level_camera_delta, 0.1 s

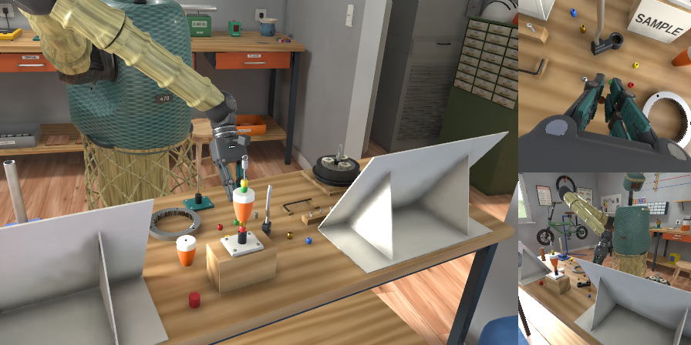R -30 545 988, 24 84 -49, -90 0 -44, 13. Camera 613, 2 44 90, 100 -5 0

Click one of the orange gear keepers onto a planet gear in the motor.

R531476521500481500487
